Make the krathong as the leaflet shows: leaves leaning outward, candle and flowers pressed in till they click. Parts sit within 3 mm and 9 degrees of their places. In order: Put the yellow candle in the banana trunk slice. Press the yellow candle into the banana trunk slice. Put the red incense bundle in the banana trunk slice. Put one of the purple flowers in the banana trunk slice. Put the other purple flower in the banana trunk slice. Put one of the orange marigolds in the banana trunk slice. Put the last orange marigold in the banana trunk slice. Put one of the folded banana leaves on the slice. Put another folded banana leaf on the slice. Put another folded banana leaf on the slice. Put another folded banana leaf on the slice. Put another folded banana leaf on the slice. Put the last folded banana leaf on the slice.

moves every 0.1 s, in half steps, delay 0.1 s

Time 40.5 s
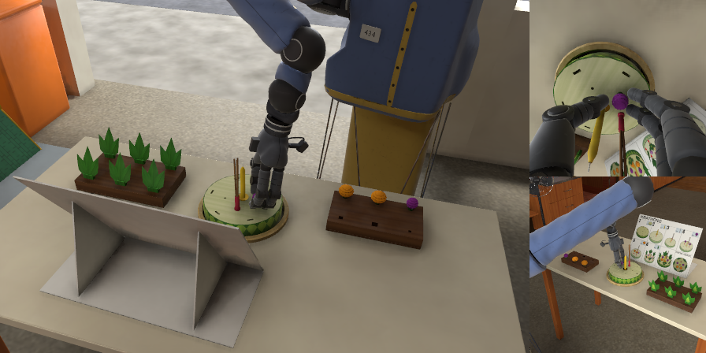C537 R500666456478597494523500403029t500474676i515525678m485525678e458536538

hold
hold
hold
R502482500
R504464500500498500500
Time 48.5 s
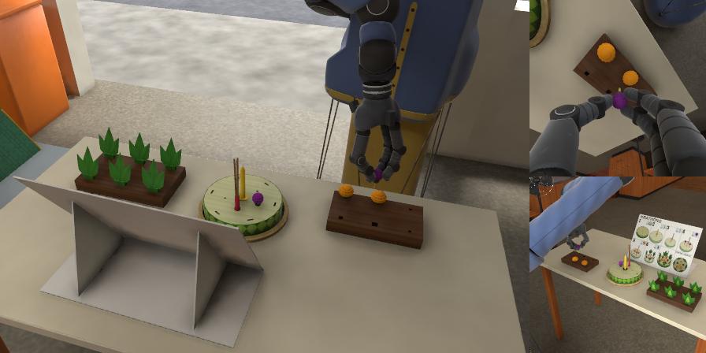C537 R565647457512597478587500549013t500482676i515519678m485515678e476520532

R400464502500470500500e432494575
R400464502500470500500
R398464502500470502500
R400466502500470502500
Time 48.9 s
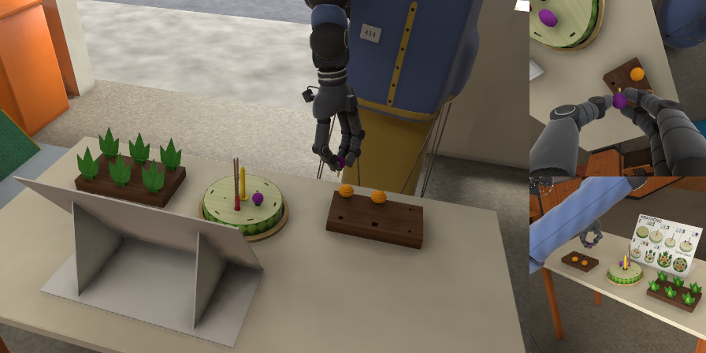C537 R543640458517597481574500568013t500482676i515519678m485515678e461518549

R400464502500470502500e461492565
R402464502500470502500e471486559
R400464502500470502500e475488555
R400464502500470502500e479490548
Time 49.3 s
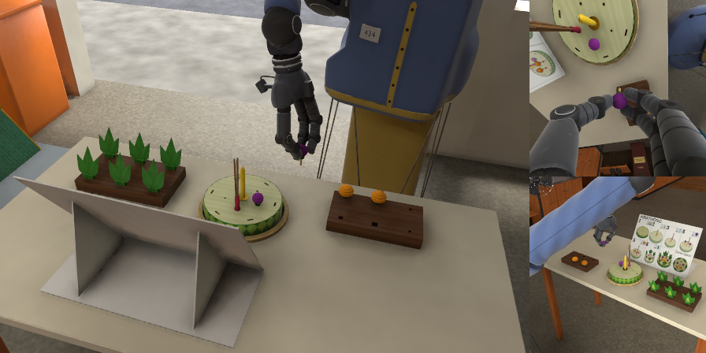C537 R521632459520597485557501582013t500482676i515519678m485515678e453516563

R400464502500472502500e485490542
R400462502500472502500e491486536
R402466504500472502500
R414470502500478502500e484508518
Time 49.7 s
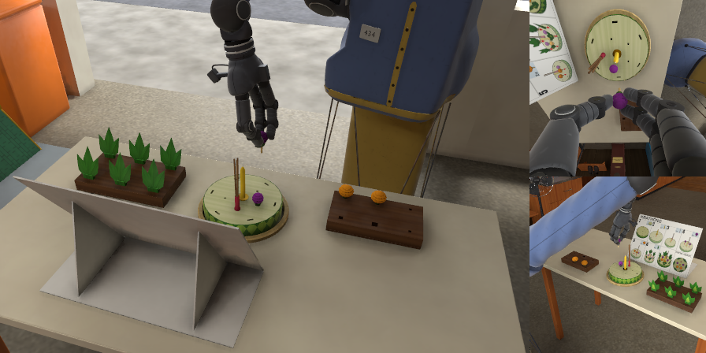C537 R498625460523597489537501593013t500482676i515519678m485515678e449513573

R428480502500486502500e480520512
R444506501500494502500e482522504
R460532501500498502500e486522496
R474562503t500522490i500481492m500484493e472550489
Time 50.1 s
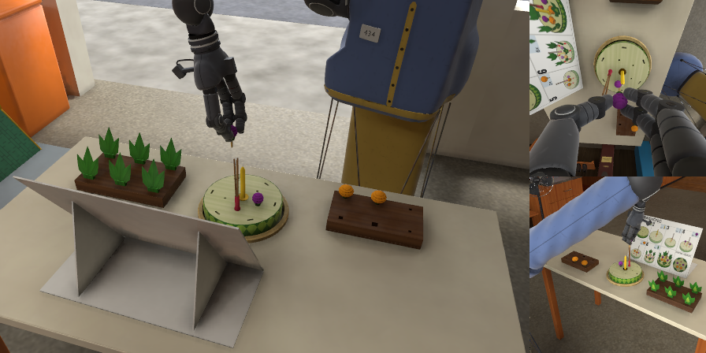C537 R485623460524597491529502596013t500482676i515519678m485515678e446516577

R482586502t500517493i500484494m500488495e460576483
R488600502e464574481
R494596500e476560481
R502582502t500520491i500483493m500486494e484548482
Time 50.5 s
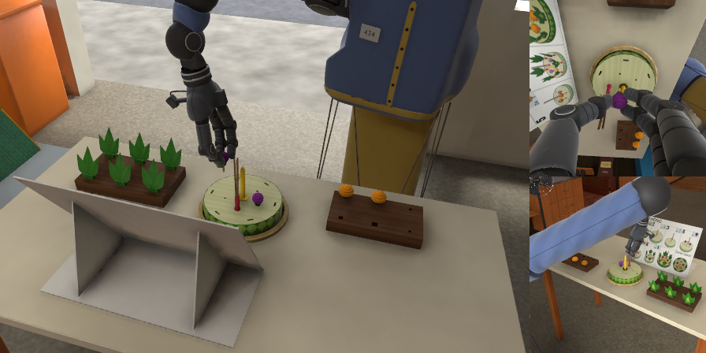C537 R479643461524597492528501596013t500482677i515519678m485516678e439528574

R504568502t500522490i500481492m500484493e486542484
R504546502t500524489i500479492m500482493e490530488
R502526502t500522490i500481492m500484493
R502510502t500520491i500483493m500486494
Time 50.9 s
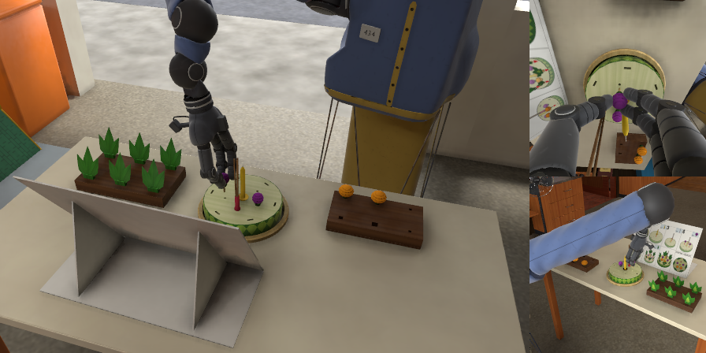C537 R479656461523597492528501596013t500482676i515518678m485515678e437536571

Rt500517493i500485494m500488495
hold
R502496500
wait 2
R504500500502500498500
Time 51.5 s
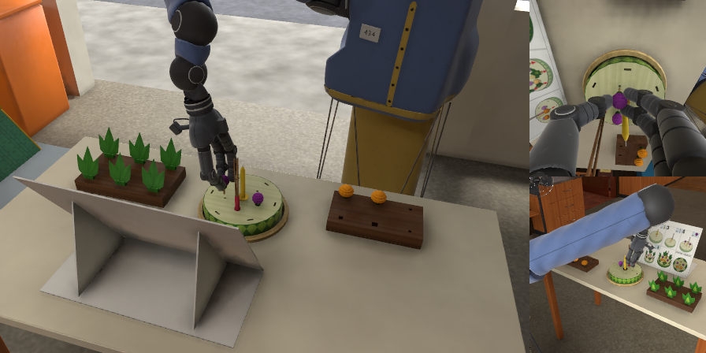C537 R479657461523597491528502596013t500482677i515519678m485515678e436537571

R506504498504500496500
R506508498
R504510498502500500500
R502512500
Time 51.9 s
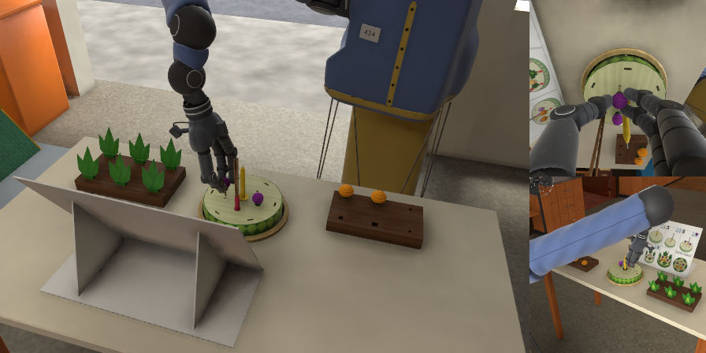C537 R479658460525597493528499596013t500482677i515519678m485515678e437538569

R502514502
R502516502
R502516502
R504516500
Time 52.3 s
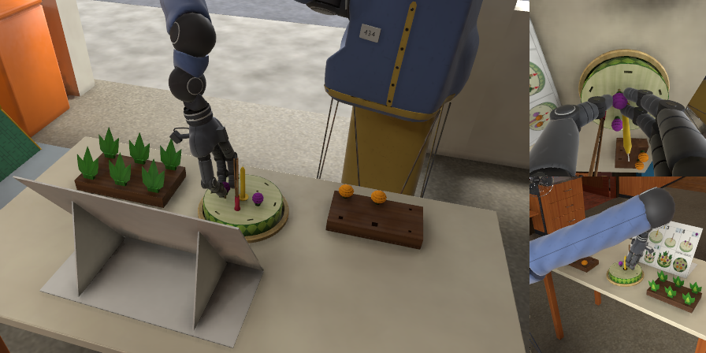C537 R479663460525597494528499596013t500482677i515519678m485515678e436540568

R504514500
R504514500
R502516502
R502522502t500519492i500482494m500486494
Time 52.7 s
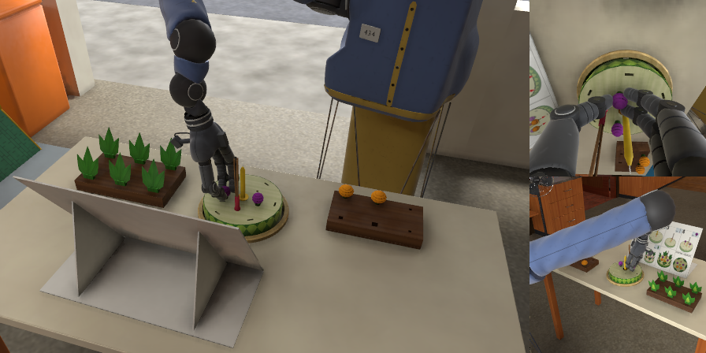C537 R479665460525597494528499596013t500482676i515519678m485515678e436542567

R502526502t500522490i500481493m500484493e492530494
R502526502t500524489i500479492m500482493
hold
hold
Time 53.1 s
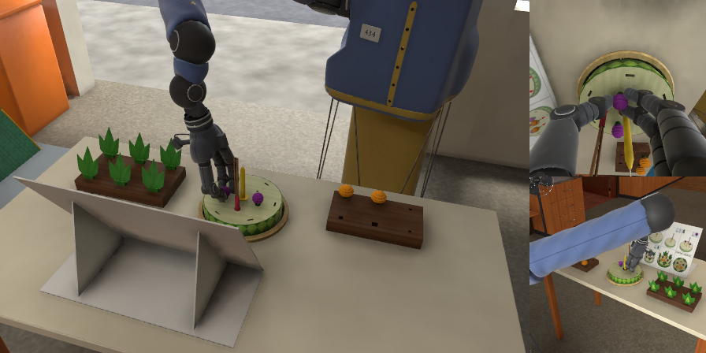C537 R479666460525597493528500596012t500483675i515519678m485516677e435544567

R504512504
R504502504
R504498502
R504492502
hold
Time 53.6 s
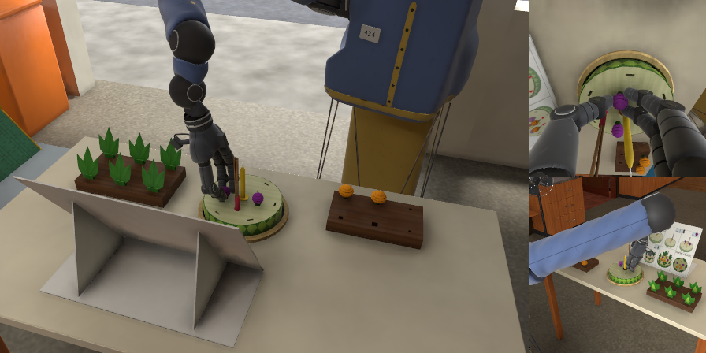C537 R479666460525597493528499596012t500483676i515519678m485516677e435544568

Rt500522491i500481493m500484494
Rt500523489i500480492m500483493
Rt500524489i500479492m500482493
hold
Rt500518492i500484494m500486495
R502498502t500506497i500495498m500495498
R502500502t500499500i500501500m500501500
Rt500498500i500502500m500502500
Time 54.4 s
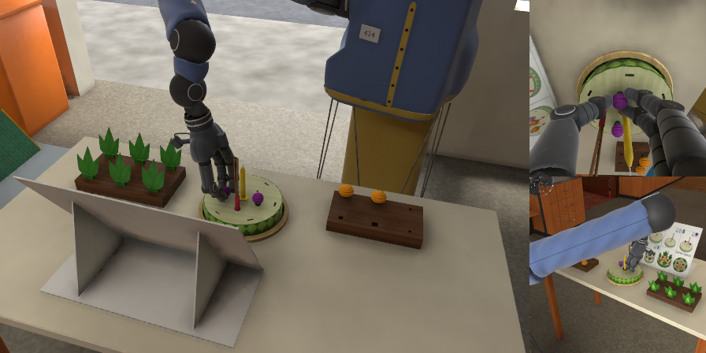C537 R479666460525597493528499596013t500482676i515519679m485516678e435543568

Rt500497500i500503500m500503500
Rt500496500i500504500m500504500
Rt500494500i500505499m500507500
Ri500503499
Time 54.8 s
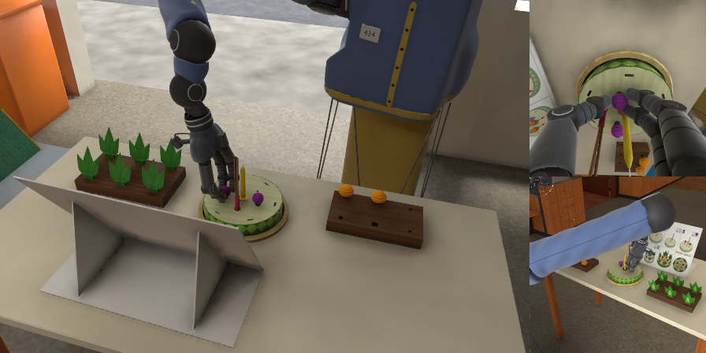C537 R479666460525597494528499596019t500479676i515522679m485518678e435543568

hold
Rt500499500
R504498500i500499500
hold
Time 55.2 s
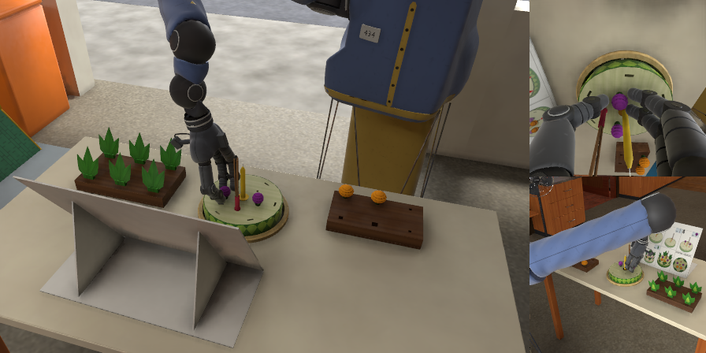C537 R479666460525597494528499596029t500474676i515525678m485525678e435544568

hold
R504496500
hold
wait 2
R504484502
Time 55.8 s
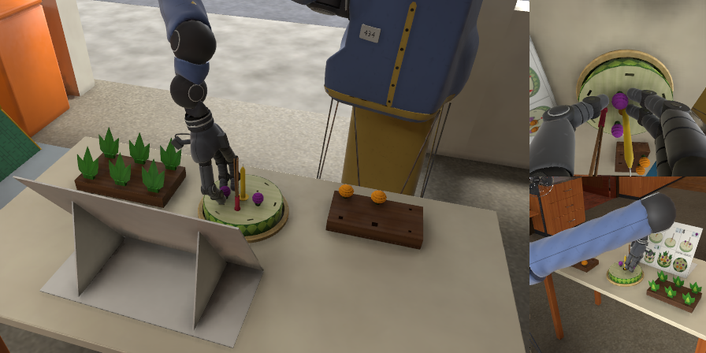C537 R480666460525597494528499596029t500474676i515524678m485525678e435544567

R504468502
R506460508500502500500
R508462520500506498500
R515470544500514498500
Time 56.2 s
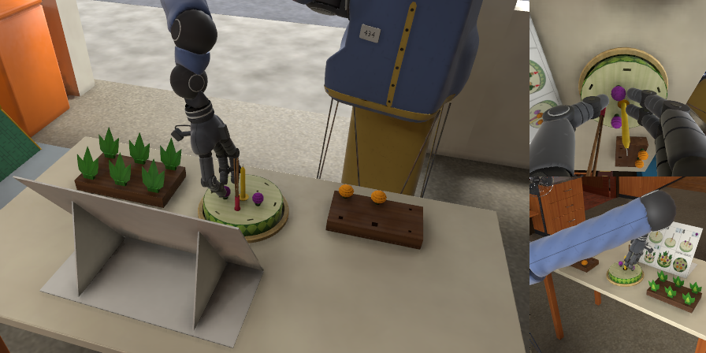C537 R480660461525597493530499596029t500474676i515524678m485525678e435541569

R521480566500520500500e473500565
R530488583500526500500e470504577
R540494591500530500500e468512581
R556494587500532498500e473514569
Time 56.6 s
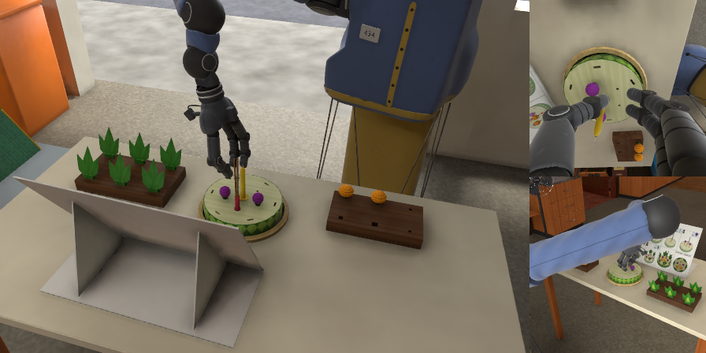C537 R485657476524596488545500589029t500474676i515524678m485525678e430540583

R572496572500532498500e483512546
R589496550502532498500e494506512
R601496530502532498500e506498480
R606496508500532500500e517490452
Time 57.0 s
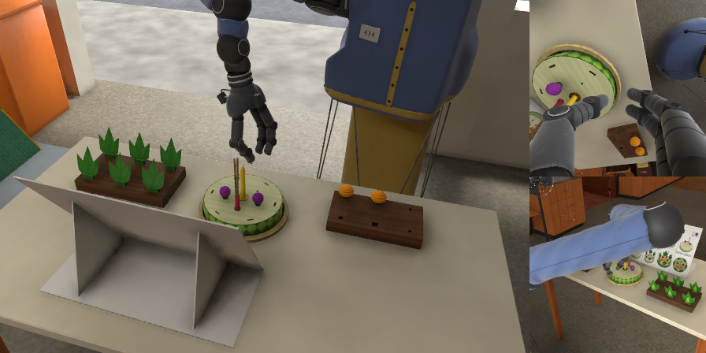C537 R501656489520596482566500575029t500474676i515524678m485525678e427542593

R606496494500532500500e527488431
R604496480500530498500e536486417
R601494468500532498500e544482407
R597496458500532498500e554482399
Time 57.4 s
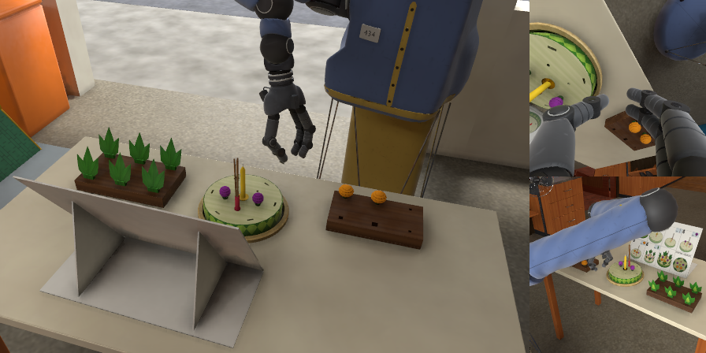C537 R520656487516596478580501560029t500474676i515524678m485525678e433538578

R593496452498532500500e560484399
R591498448498532500500e568486399
R589498450498530500500e572490402
R577500454498526500500e564494417
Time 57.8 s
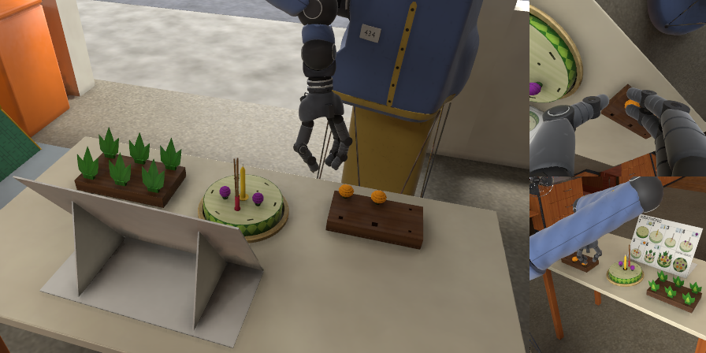C537 R542656475509596474593501536029t500474676i515524678m485525678e448533554

R561504463498520500500e555498435
R541506475498512500500
R526508485498506500500
R514504494
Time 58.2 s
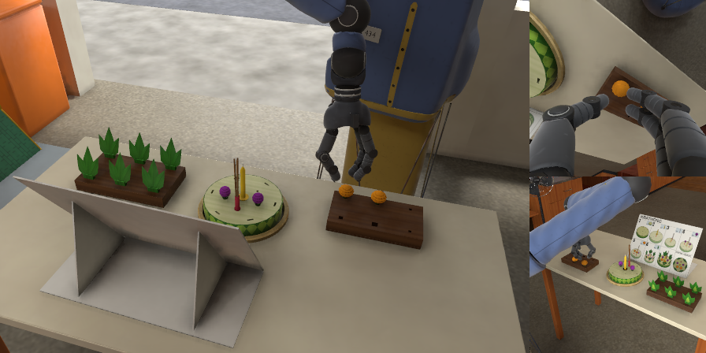C537 R553657468506596472597501524029t500474676i515524678m485525678e461531539

hold
hold
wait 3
R500498502
hold
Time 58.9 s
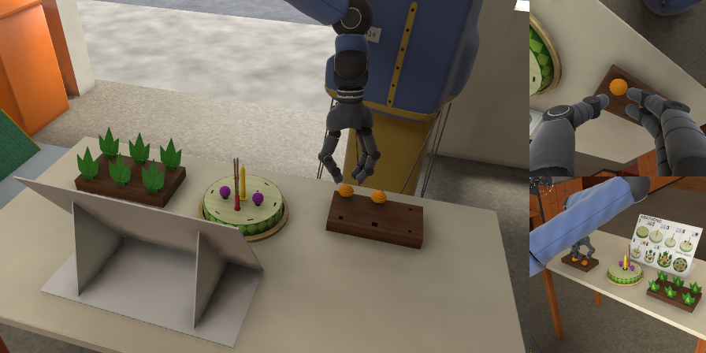C537 R554658467506596471597501524029t500474676i515524678m485525678e462532537

hold
hold
R502508500502500500500t500493500i500507500m500507500
R502520500
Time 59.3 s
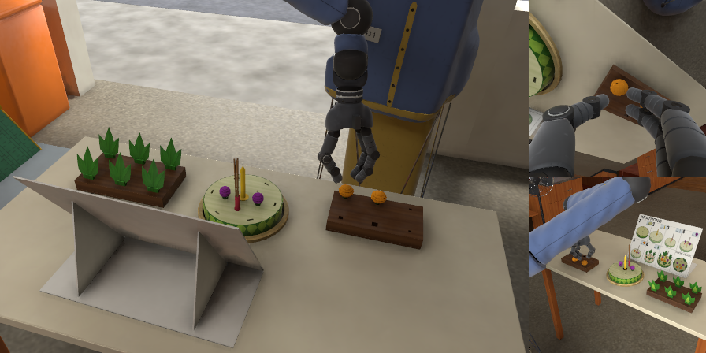C537 R554658468506596472597501524029t500474676i515524678m485525678e461532537

R502530500
R502534500i500503500
R502530500e498522488
R502524502e498516492
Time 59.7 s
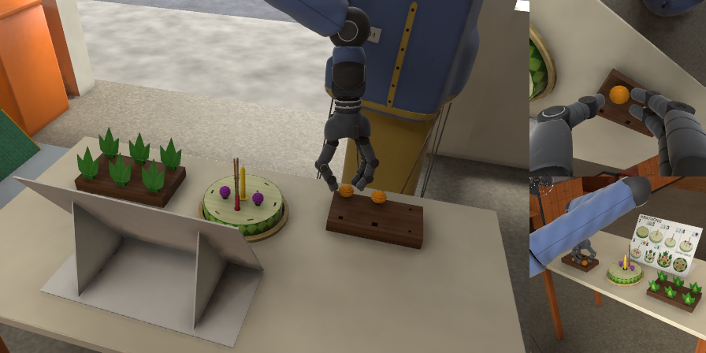C537 R554665467506596473597501524042t500467676i515531678m485532678e461536535

hold
R502502502
hold
hold
Rt500505500i500495500m500495500
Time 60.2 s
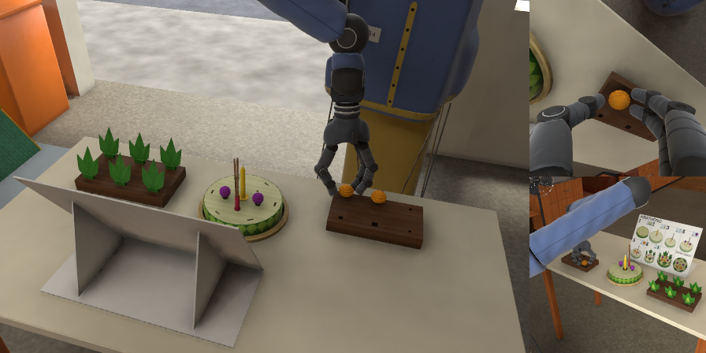C537 R554667468506596472597501524042t500467676i515531678m485532678e461538533

hold
Ri500495500
Rt500505500i500495500m500495500
Rt500505500i500495500m500495500
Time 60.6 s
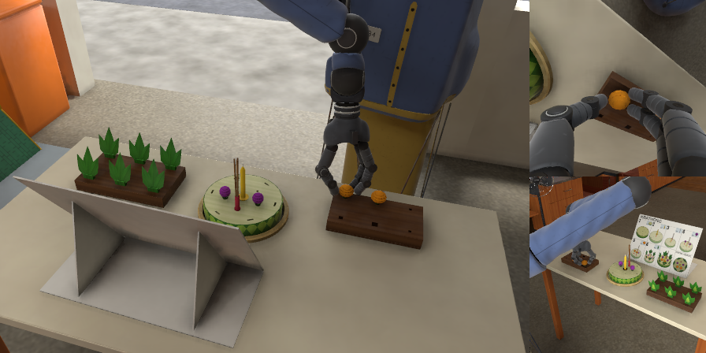C537 R554667467506596472597501524033t500472676i515527678m485527678e461538533

Ri500495500m500495500
Rt500505500i500495500m500495500
Rt500499500i500500499m500495500
Rt500504499i500496499m500497499
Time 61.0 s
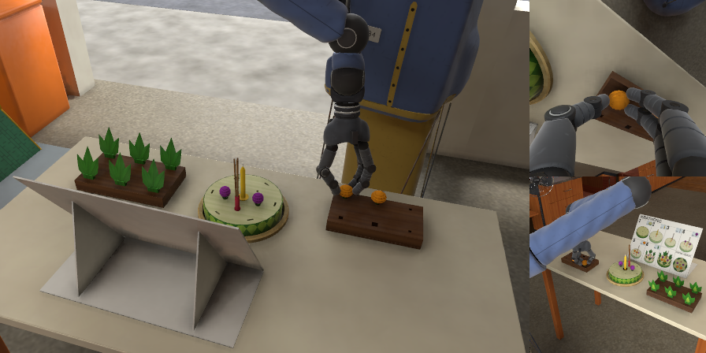C537 R554667468506596472597501524025t500475677i515523679m485523678e461538533

Rt500513495i500489496m500491496
Rt500519493i500486496m500489496
Rm500489496
R502494500
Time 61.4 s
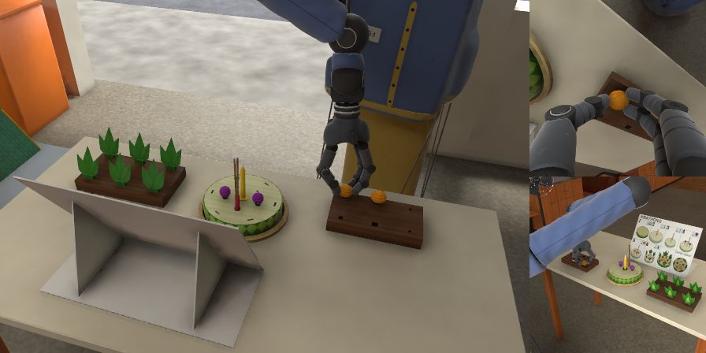C537 R554667468506596472597501524022t500477676i515522678m485521677e461538533

R504486500m500488496
R504476500
R502470502
R502468502
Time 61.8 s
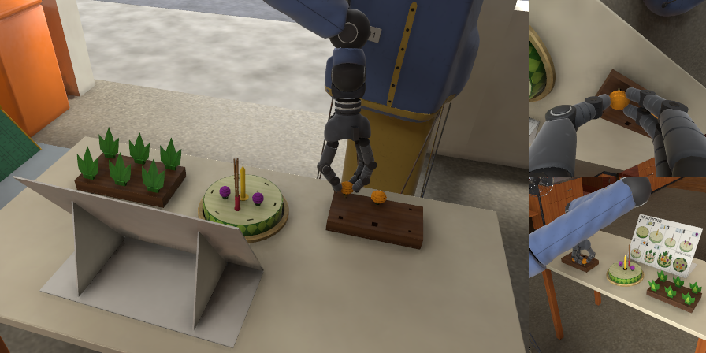C537 R554664467506596472597501524022t500477676i515522678m485521677e461536534

R504470500
R504478500
hold
hold
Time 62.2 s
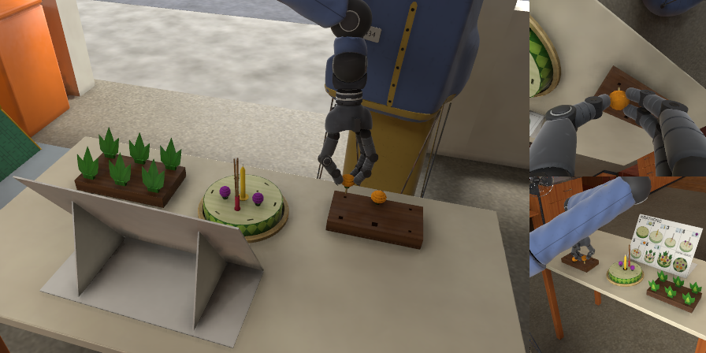C537 R554659468506596472597501524022t500477676i515522678m485521677e461533536

hold
R492486500500504500500
R476476501500506500500e483488526
R450476503502512498500e469490543
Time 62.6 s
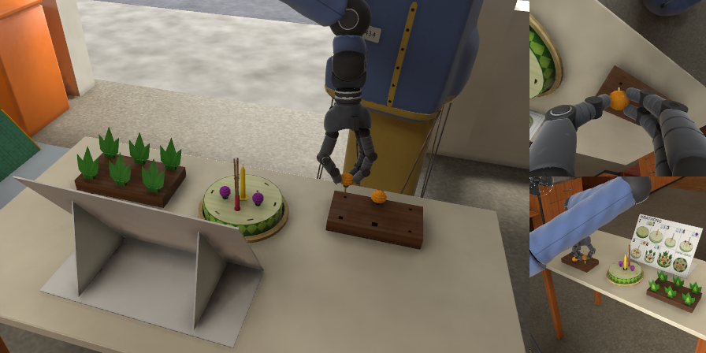C537 R552657467506596472598501522022t500477676i515522678m485521677e461533537

R428484504502516498500
R408488502502520498500
R398492502502522498500
R396494502502522500500e445512567
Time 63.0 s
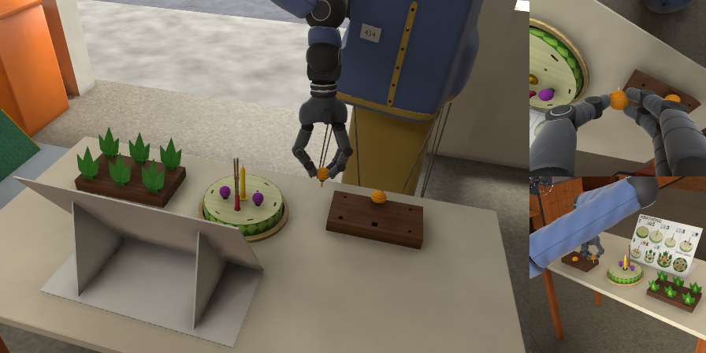C537 R535654468504596473600498509022t500477676i515522678m485521677e452532548

R398494500502522500500e455508563
R400492500502522500500e455512563
R402494502500520500500t500517493i500485495e457516563
R414500504500514500500e463516555
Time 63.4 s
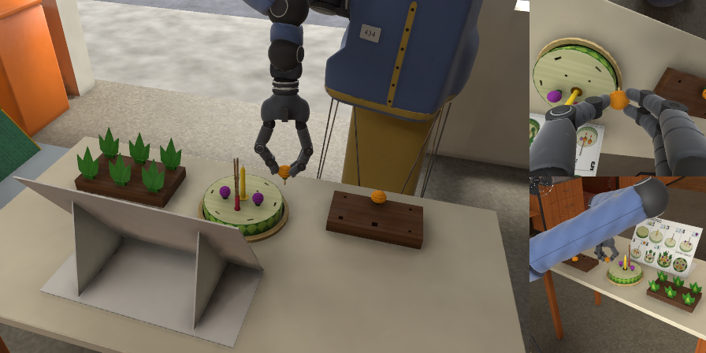C537 R515654468502596473600497495022t500477676i515522678m485521677e442534563

R434506503e471518541
R460512501t500518493m500487496e482518520
R482516500
R496510500
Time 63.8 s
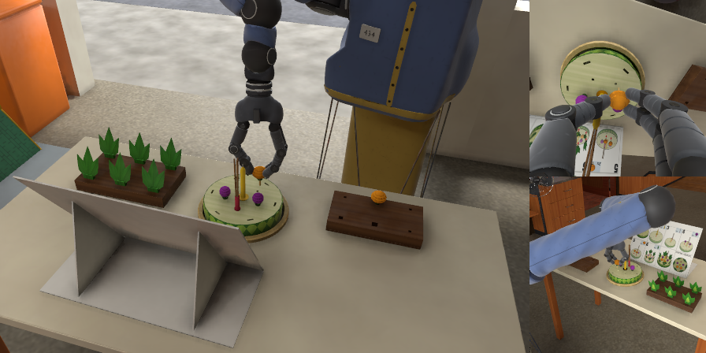C537 R500656469501596474599496489022t500477676i515522678m485521678e436537572

hold
hold
hold
hold
R500500500
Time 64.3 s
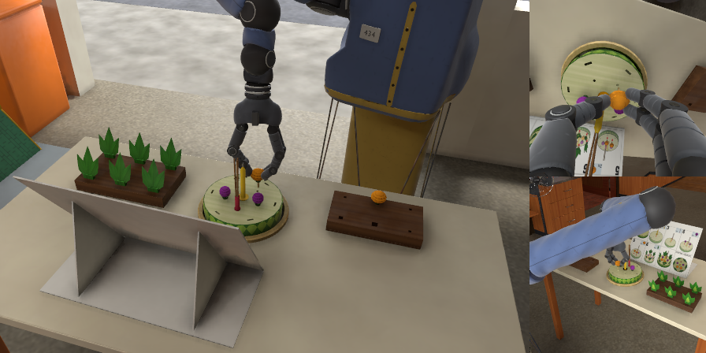C537 R499657469500596473599497489022t500477676i515522678m485521678e435538572

R500504500
R500508500
R502508500
R502510500
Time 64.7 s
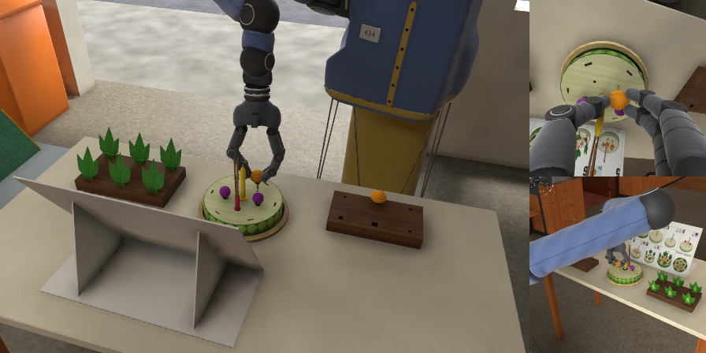C537 R499658469500596474599497489022t500477676i515522678m485521678e435539571

R502514502
R502516502
R502516500
R504516500
